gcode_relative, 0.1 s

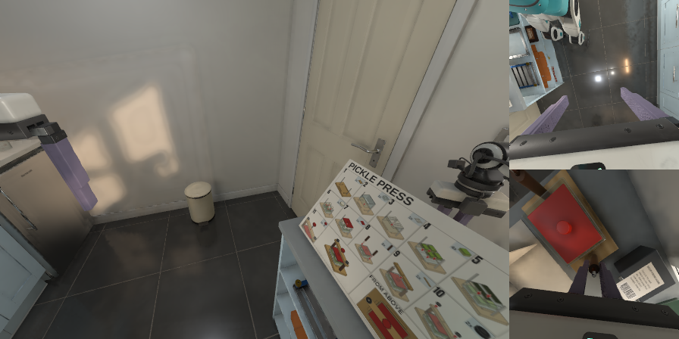R 527 -517 98, 0 0 -100, -40 -92 0, 25. L 361 356 331, 0 0 -100, -29 96 0, 128. Base. Camera 160 3 526, 86 3 -51, 3 -100 0

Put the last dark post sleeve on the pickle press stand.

T1 G91 G1 X0.0 Y0.0 Z0.0 A0.0 B0.0 C0.0 S36.3
